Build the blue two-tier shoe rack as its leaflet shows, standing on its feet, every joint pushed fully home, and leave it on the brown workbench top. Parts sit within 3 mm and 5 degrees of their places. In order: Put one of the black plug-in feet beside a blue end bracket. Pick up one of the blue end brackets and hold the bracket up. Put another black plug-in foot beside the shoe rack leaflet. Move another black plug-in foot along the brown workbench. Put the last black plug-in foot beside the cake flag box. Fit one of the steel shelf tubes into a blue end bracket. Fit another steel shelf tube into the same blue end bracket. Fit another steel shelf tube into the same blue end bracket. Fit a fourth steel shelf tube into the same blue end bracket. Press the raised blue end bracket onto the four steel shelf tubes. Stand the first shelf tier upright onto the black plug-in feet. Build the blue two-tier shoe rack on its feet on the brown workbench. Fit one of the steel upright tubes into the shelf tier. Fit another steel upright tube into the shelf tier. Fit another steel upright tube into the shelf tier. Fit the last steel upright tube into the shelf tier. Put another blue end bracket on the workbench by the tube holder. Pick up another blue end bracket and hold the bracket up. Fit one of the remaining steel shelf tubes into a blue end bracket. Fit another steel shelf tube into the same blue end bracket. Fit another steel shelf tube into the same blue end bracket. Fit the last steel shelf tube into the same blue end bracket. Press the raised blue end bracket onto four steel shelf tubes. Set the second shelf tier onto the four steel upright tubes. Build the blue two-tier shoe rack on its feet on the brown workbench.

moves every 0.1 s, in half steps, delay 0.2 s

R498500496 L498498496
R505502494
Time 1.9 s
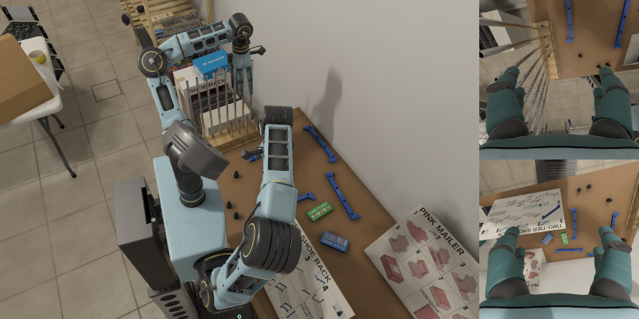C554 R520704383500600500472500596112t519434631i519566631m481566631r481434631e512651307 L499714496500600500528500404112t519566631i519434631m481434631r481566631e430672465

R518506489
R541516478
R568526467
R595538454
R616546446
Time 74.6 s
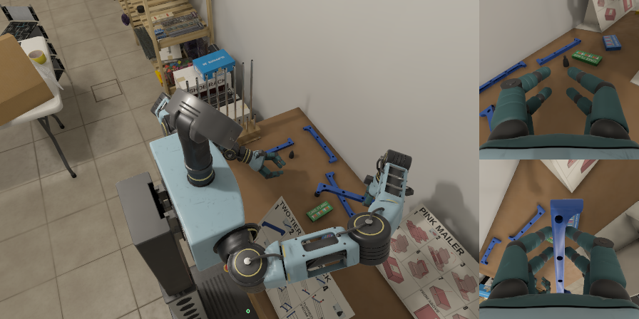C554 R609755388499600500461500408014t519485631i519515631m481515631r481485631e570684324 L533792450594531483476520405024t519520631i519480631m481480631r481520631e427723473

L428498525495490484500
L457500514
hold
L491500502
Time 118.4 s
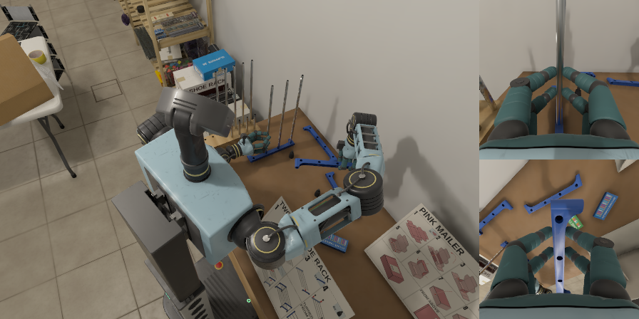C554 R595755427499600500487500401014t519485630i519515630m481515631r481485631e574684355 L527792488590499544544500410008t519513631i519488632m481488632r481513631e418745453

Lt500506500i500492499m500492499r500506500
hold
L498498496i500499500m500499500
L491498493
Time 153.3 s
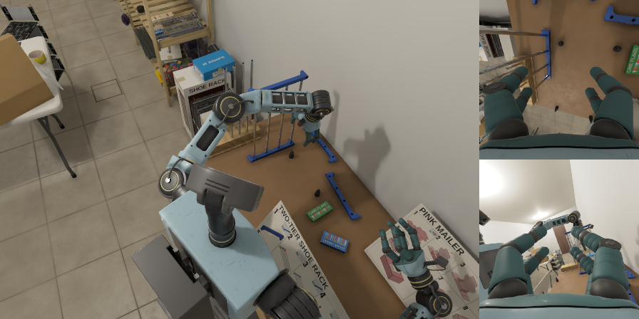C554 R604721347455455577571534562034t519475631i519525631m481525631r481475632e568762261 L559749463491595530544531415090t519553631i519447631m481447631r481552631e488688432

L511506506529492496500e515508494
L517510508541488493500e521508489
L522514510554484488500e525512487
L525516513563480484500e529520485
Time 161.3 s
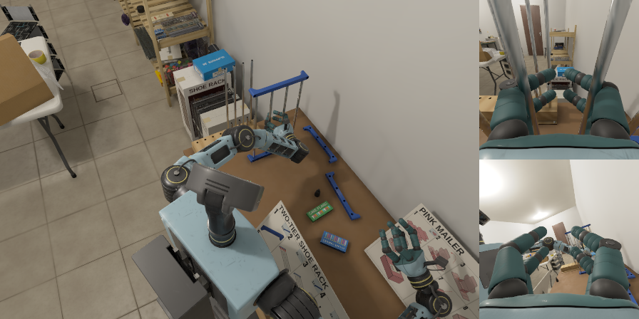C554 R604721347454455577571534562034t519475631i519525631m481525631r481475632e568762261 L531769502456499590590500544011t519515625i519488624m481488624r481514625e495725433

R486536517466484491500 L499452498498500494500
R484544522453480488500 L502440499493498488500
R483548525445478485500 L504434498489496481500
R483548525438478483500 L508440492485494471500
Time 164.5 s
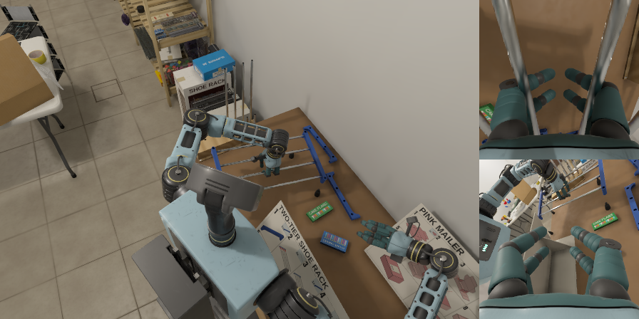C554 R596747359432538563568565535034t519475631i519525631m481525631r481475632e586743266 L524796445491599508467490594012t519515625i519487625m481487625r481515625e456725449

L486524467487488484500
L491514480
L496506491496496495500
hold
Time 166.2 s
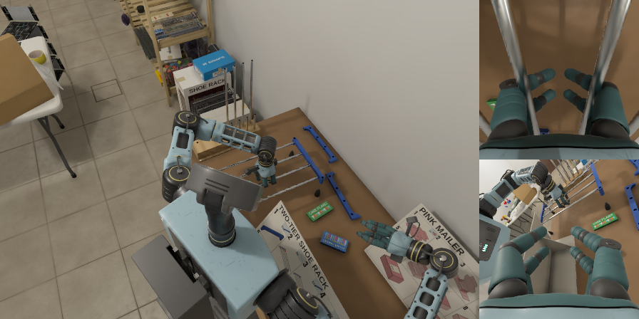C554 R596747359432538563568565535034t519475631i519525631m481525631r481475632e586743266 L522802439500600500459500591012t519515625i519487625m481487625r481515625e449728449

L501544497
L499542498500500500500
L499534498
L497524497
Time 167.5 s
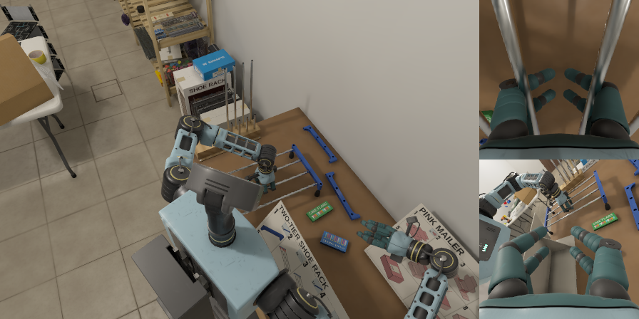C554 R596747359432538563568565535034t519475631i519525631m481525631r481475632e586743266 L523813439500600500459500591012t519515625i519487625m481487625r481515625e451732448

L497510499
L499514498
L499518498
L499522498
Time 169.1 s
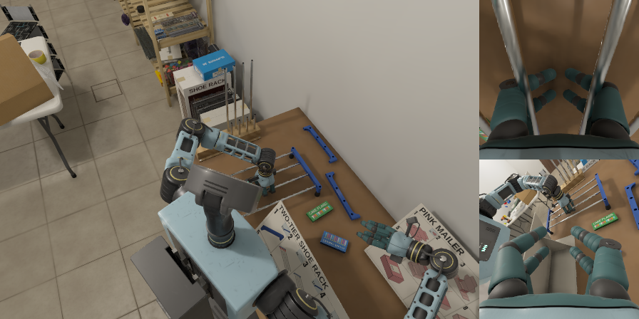C554 R596747359432538563568565535034t519475631i519525631m481525631r481475632e586743267 L523818439500600500459500591011t519515626i519488624m481488624r481514625e453735447

hold
Lt500489497i500517494m500517494r500482494
Lt500496499i500506498m500506498r500494498
Lt500501500i500499500m500499500r500501500
Lt500503500i500498500m500498500r500502500
Lt500504500i500497500m500497500r500503500
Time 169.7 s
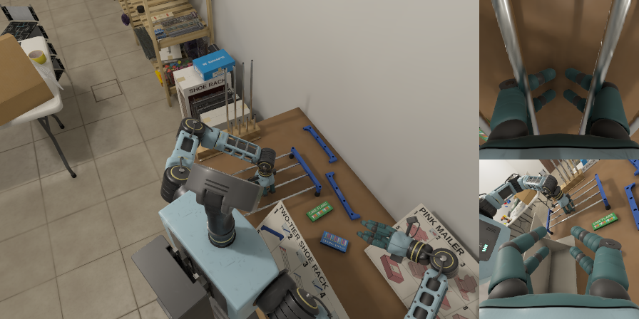C554 R596747359432538563568564535034t519475631i519525631m481525631r481475632e586743266 L523818439500600500459500591014t519517626i519486625m481486625r481516625e452734447

Lt500520503i500479504m500479504r500520504
Lt500534504i500462505m500462505r500536505
Lt500532503i500460503m500460503r500540502
Lt500515501i500480501m500480501r500520501
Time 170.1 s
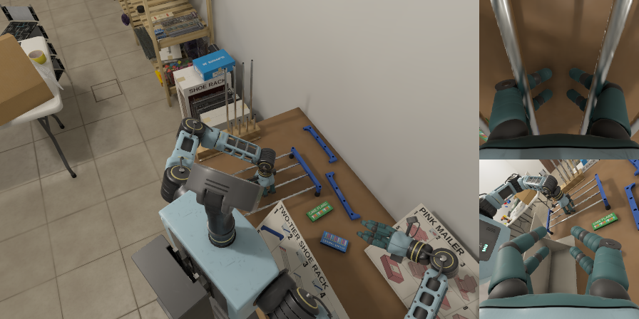C554 R596747359432538563568565535034t519475631i519525631m481525631r481475632e586743266 L523818439500600500459500591054t519537630i519467629m481467629r481534630e452735447

Lt500502500i500495500m500496500r500504500
L499498498i500503501r500496501
L499492498
L499482498
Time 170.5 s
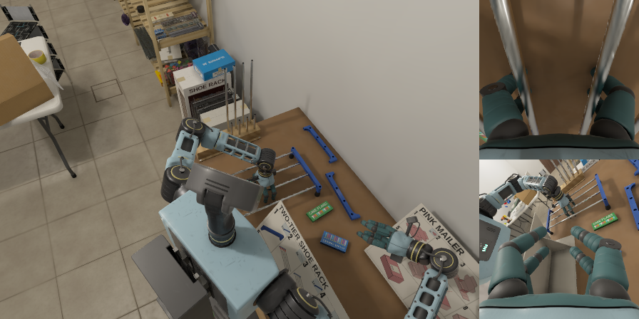C554 R596747359432538563568565535034t519475631i519525631m481525631r481475632e586743266 L523818439500600500459500591088t519552631i519448631m481448631r481553631e452735447

L498464501
L498448501r500499500e494474507
L497430499
L497420499
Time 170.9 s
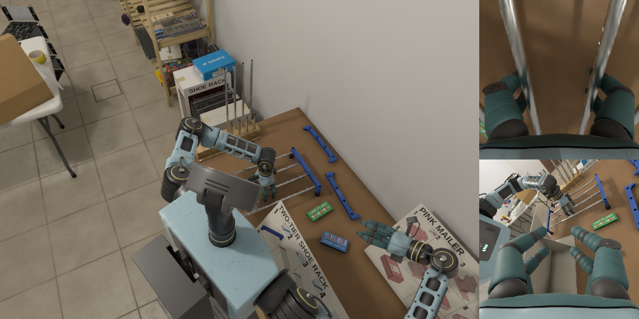C554 R596747359432538563568565535034t519475631i519525631m481525631r481475632e586743266 L523815439500600500459500591086t519552631i519449631m481449631r481552631e451733448

L497420499
L497428499
L497444499
L499458498
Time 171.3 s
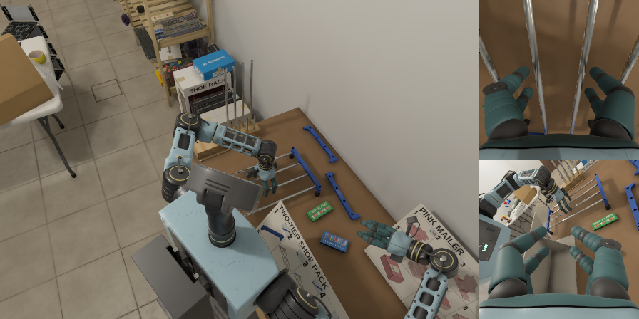C554 R596747359432538563568565535034t519475631i519525631m481525631r481475632e586743266 L523803439500600500459500591086t519552631i519449631m481449631r481551631e449727449

L497476499
hold
hold
hold
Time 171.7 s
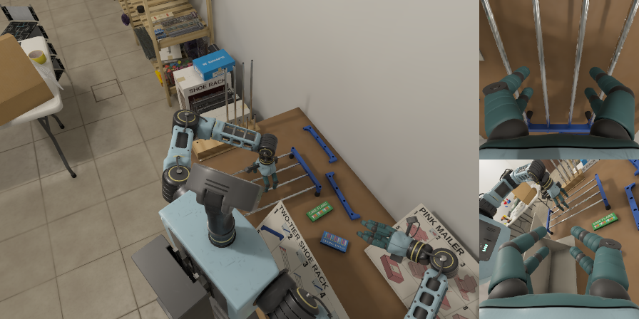C554 R596747359432538563568565535034t519475631i519525631m481525631r481475632e586743266 L523796439500600500459500591086t519552631i519449631m481449631r481551631e448726449

hold
L492496497494498502500t500486500i500512500m500513500r500488500
L484492494488492503500
L468488486476486506500t500487500i500511500m500512500r500488500
L454486479465478509500t500487500i500511500m500512500r500488500
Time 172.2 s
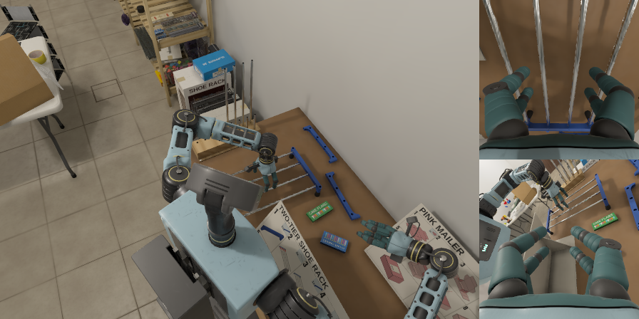C554 R596747359432538563568565535034t519475631i519525631m481525631r481475632e586743266 L522795438499600497458502591068t519541631i519457631m481457631r481543631e448726449

L442482466452474510500t500488500i500512500m500512500r500488500
L436480458443468510500t500488500i500512500m500512500r500488500
L435476450438466507500t500490500i500512500m500512500r500488500
L438472448434464505500t500496500i500507500m500507500r500493500
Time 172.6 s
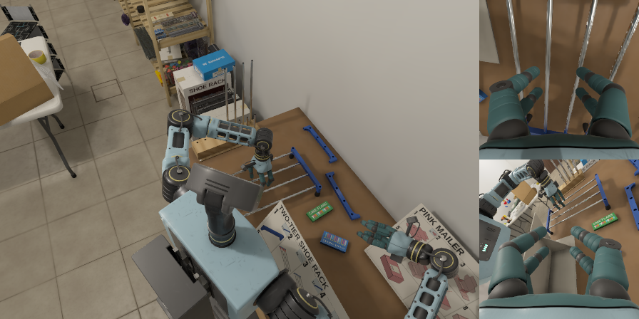C554 R596747359432538563568565535034t519475631i519525631m481525631r481475632e586743266 L515793434496598478448517584045t519529631i519468631m481468631r481532631e440725448

L445468450433464501500t500496500i500506500m500505500r500494500
L453464453434464498500t500499500i500503499r500497499
L460458458435462496500t500493498i500511497m500510497r500489497
L466456462436460493500t500498500i500505499m500504499r500495499
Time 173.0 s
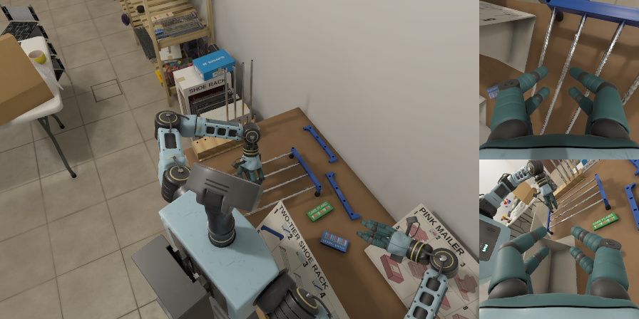C554 R596747359432538563568565535034t519475631i519525631m481525631r481475632e586743266 L505788424504581442431544557027t519521631i519478631m481478631r481522631e429725446

L475452472439458490500t500494498i500511497m500510497r500490497
L480450480440456487500t500503501i500497501m500497501r500503501
L488450492442454486500t500503501
L494452502442452486500i500494502m500495502
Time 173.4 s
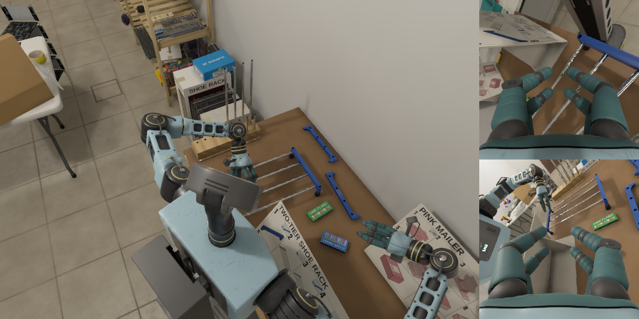C554 R596747359432538563568565535034t519475631i519525631m481525631r481475632e586743267 L501780419523557421424562522014t519516630i519486629m481485629r481514629e419723441

L499454513443450485500r500503501
L501458523444448483500
L504464535449446483500
L505468546451446482500
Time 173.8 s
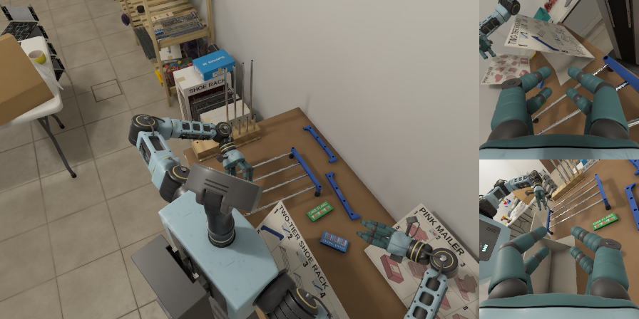C554 R596747359432538563568565535034t519475631i519525631m481525631r481475632e586743267 L501772419546531417428568486023t519520631i519480631m481480631r481519631e412720438

L506474559452444484500
L505482567452442486500
L501490578455440487500
L498498586458440488500
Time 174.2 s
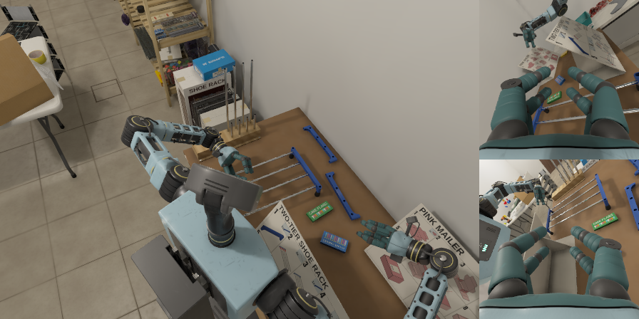C554 R596747359432538563568565535034t519475631i519525631m481525631r481475632e586743267 L503767427571504430444564447024t519520631i519480631m481480631r481520631e409719436

L492506593458438490500
L488516599458436490500
L480524605459436492500
L473532608461434495500
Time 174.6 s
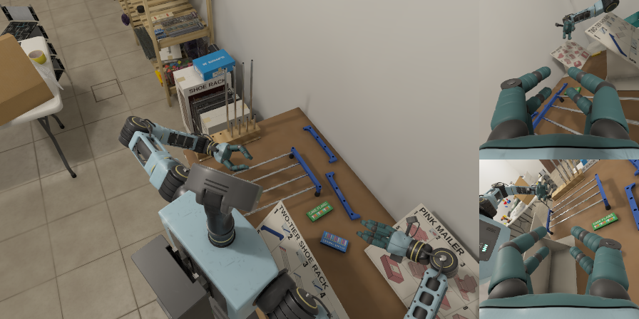C554 R596747359432538563568564535034t519475631i519525631m481525631r481475632e586743267 L503766444591483463475549416024t519520631i519480631m481480631r481520631e409720435

L464542612462434497500
L455548613462434499500
L447556613463434501500
L439560610463434505500
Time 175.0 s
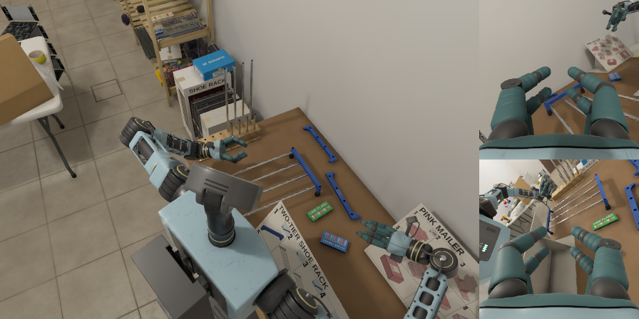C554 R596747359432538563568564535034t519475631i519525631m481525631r481475632e586743267 L498772464597477502509529405024t519520631i519480631m481480631r481520631e409722435

L432564608462434508500
L427566604463434510500
L430564594465440511500
L437558582468448512500
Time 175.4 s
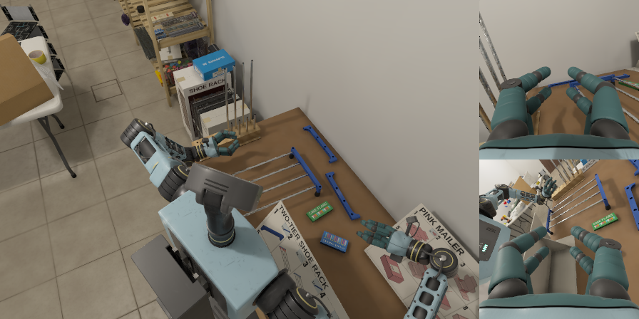C554 R596747359432538563568564535034t519475631i519525631m481525631r481475632e586743267 L489781480592483536538513409024t519520631i519480631m481480631r481520631e410724436

L454546564474460511500
L470532546482472508500
L485516526489482505500
hold
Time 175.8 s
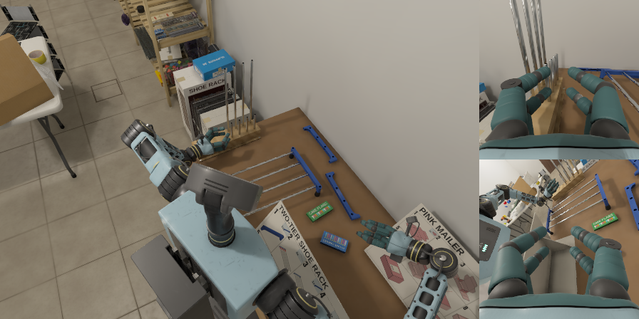C554 R596747359432538563568564535034t519475631i519525631m481525631r481475632e586743267 L478791495578498563563501422024t519520631i519480631m481480631r481520631e410724436

hold
hold
hold
hold
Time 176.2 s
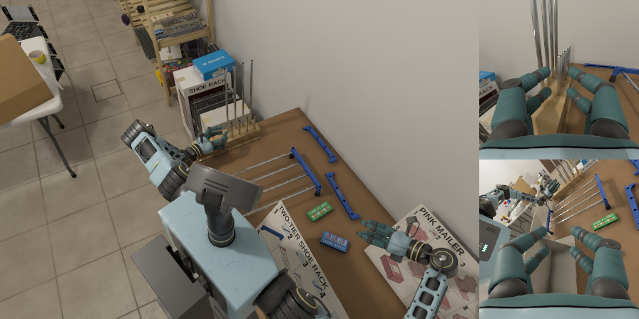C554 R596747359432538563568564535034t519475631i519525631m481525631r481475632e586743267 L477792497575500566566500425024t519520631i519480631m481480631r481520631e410724436

hold
hold
L500498496
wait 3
L506498504
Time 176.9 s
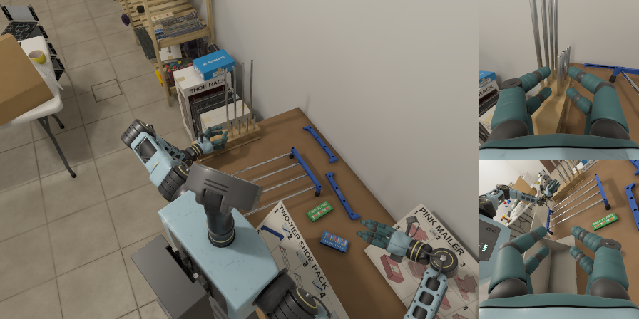C554 R596747359432538563568564535034t519475631i519525631m481525631r481475632e586743267 L477792497575500566566500425024t519520631i519480631m481480631r481520631e410724436

L514498511
L526496519
L534496527
L537496530
L537498530
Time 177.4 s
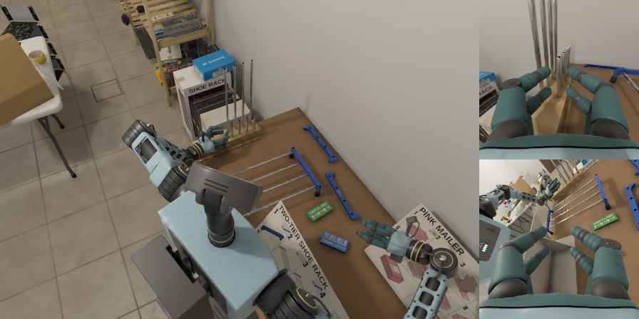C554 R596747359432538563568564535034t519475631i519525631m481525631r481475632e586743267 L480792499575500566566500425024t519520631i519480631m481480631r481520631e411726436

L528498525
L521498517
L510496509
hold
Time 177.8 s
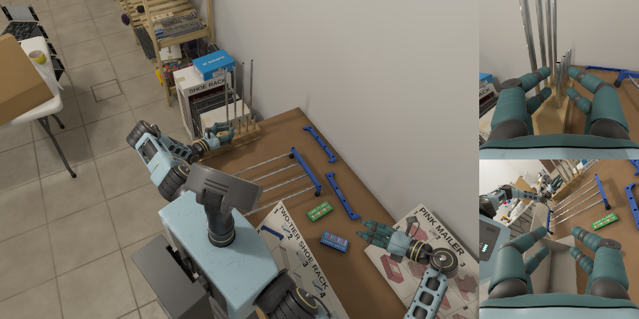C554 R596747359432538563568564535034t519475631i519525631m481525631r481475632e586743267 L486791504575500566566500425024t519520631i519480631m481480631r481520631e414728438

hold
hold
Lt500495500i500505500m500505500r500495500
L499500498
Lt500495500i500505500m500505500
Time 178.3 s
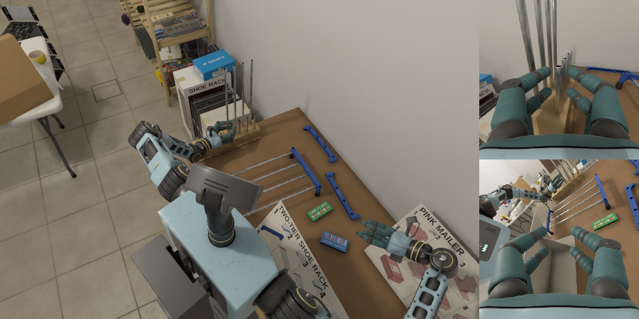C554 R596747359432538563568564535034t519475631i519525631m481525631r481475632e586743267 L487791505575500566566500425022t519519631i519481631m481481631r481519631e414728438

Lt500495500i500505500m500505500r500495500
Lt500495500i500505500m500505500r500496500
Lt500495500i500505500m500505500r500495500
Lt500495500i500505500m500505500r500495500
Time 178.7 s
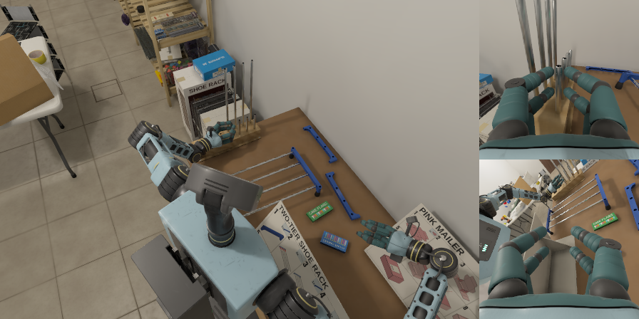C554 R596747359432538563568565535034t519475631i519525631m481525631r481475632e586743267 L487791505575500566566500425010t519513631i519486631m481486631r481514631e414728438

Lt500501500i500500499m500500499r500495500
Lt500497498i500506497m500506497r500496498
Lt500492496i500514494m500514494r500489495
Lt500487494i500520491m500520491r500483491
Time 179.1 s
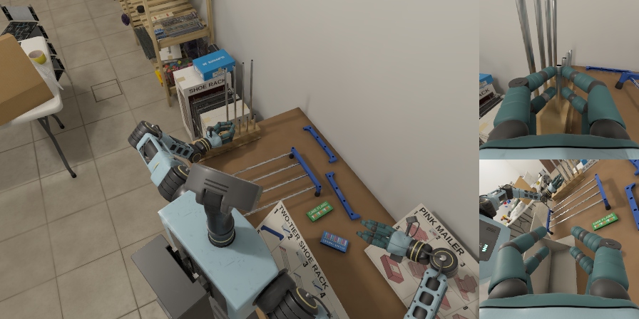C554 R596747359432538563568564535034t519475631i519525631m481525631r481475632e586743267 L487791504575500566566500425008t519511632i519488632m481487631r481511632e414728438

Li500519491r500482491
Lt500487494
L499490498
L499476498500502500500
L499454498r500482491
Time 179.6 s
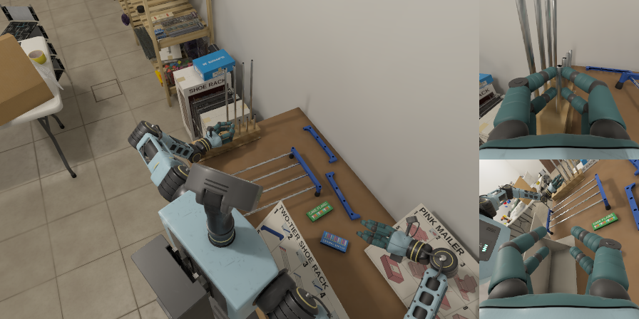C554 R596747359432538563568564535034t519475631i519525631m481525631r481475632e586743267 L487791505575500566566500425004t519510630i519490631m481490631r481510631e414728438

L498434496
L507420491
L515414480501502497500
L534422463503506497500
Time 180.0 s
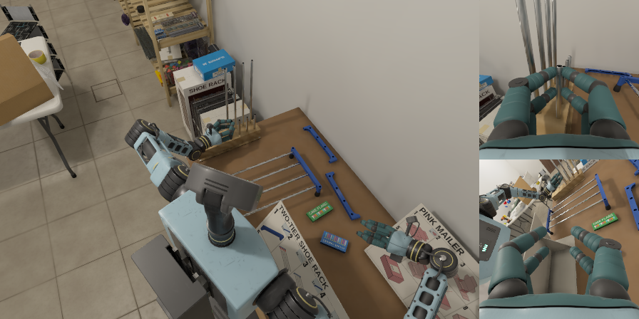C554 R596747359432538563568565535034t519475631i519525631m481525631r481475632e586743267 L487784504576500566566500424004t519510630i519490631m481490631r481510631e410722436

L553436446502510495500
L574456429502516495500
L590472415504518494500
L601484406504522494500
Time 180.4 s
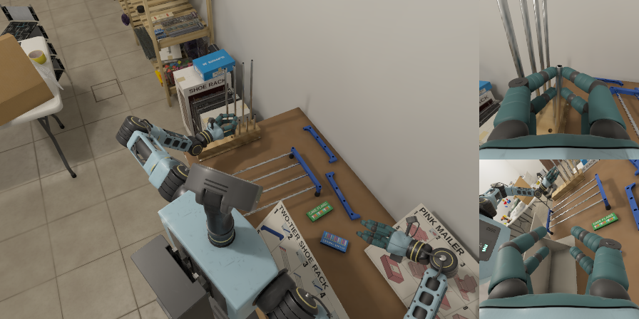C554 R596747359432538563568565535034t519475631i519525631m481525631r481475632e586743267 L494772497578498562562499422004t519510630i519490631m481489631r481509631e407717434

L606488404504524494500
L607490405503524497500
L609492405504524498500
L610492406504526498500
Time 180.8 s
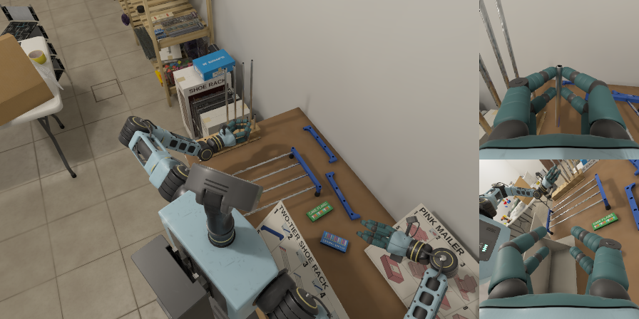C554 R596747359432538563568565535034t519475631i519525631m481525631r481475632e586743267 L509770484584495554554499416004t519510630i519490631m481489631r481509631e410721436

L610492406502526499500
L611492408502526499500e554540524
L611492410502528499500
L613492409502528499500
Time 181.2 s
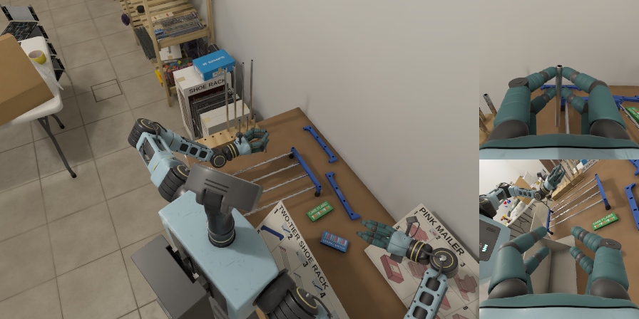C554 R596747359432538563568564535034t519475631i519525631m481525631r481475632e586743267 L528769469591494542542500409004t519510630i519490631m481489631r481509631e417728440

L614492411503530501500
L615492413501530502500
L616492417500532504500t500488495m500520490
L617494418500534504500
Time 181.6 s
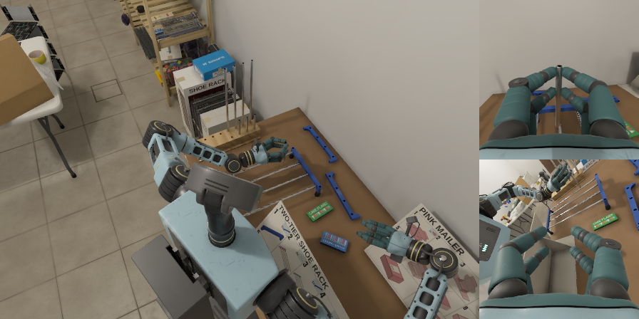C554 R596747359432538563568564535034t519475631i519525631m481525631r481475632e586743267 L547768454596493527528501404004t519510630i519490631m481489631r481509631e429735443

L617496423500534504500e596528510
L608498433499534507500
L596500445497532508500
L575500461497526508500
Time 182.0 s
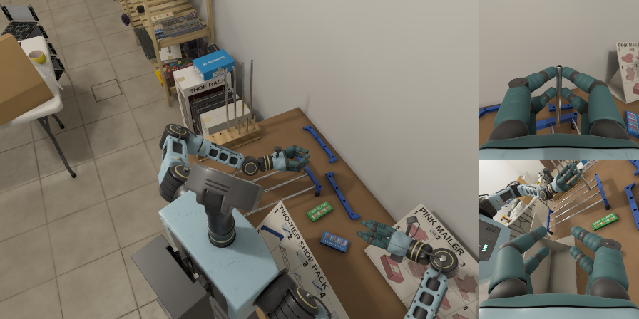C554 R596747359432538563568564535034t519475631i519525631m481525631r481475632e586743266 L568767440600496507507501400004t519510630i519490631m481489631r481509631e443740445

L552502475499520507500
L528502488
L511500495499506503500
hold
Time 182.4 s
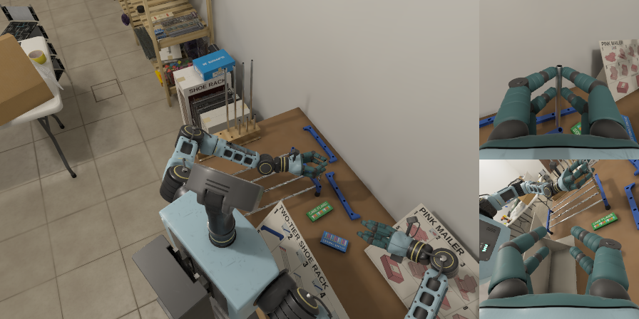C554 R597747359432538563568565535034t519475631i519525631m481525631r481475632e586743266 L579767434600499495495500400004t519510630i519490631m481489631r481509631e453741445

hold
hold
hold
L497506499
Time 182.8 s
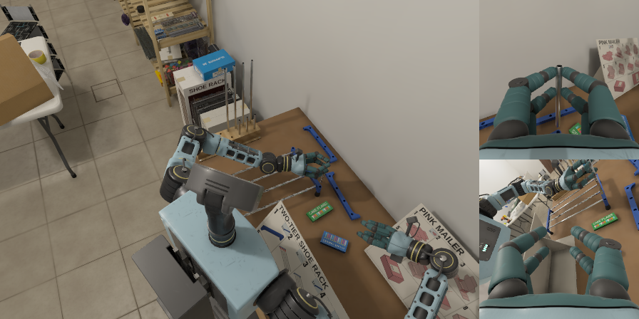C554 R596747359432538563568565535034t519475631i519525631m481525631r481475632e586743266 L580768434600500493493500400004t519510630i519490631m481489631r481509631e453741445

L499514498
L499524498498500501500
L499530498
L500536500
L500536500
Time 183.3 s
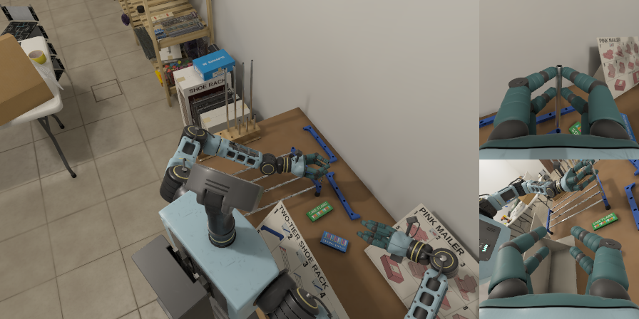C554 R596747359432538563568565535034t519475631i519525631m481525631r481475632e586743266 L580771434600500493493499400004t519510630i519490631m481489631r481509631e454742445

L498530501
L497524499
L497516499
L497510499
